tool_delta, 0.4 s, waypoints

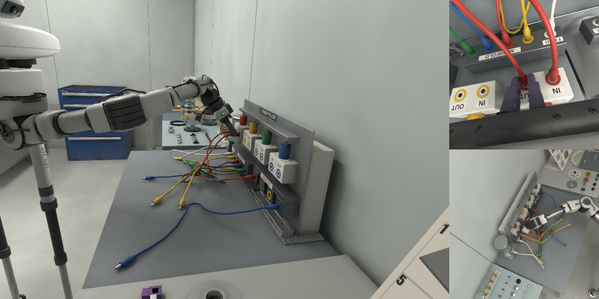R 52 264 1012, 58 81 11, -22 2 98, 13. Base. Camera 1240, 2 32 95, 100 -5 0

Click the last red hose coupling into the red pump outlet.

R500500500500501500487 B500500500
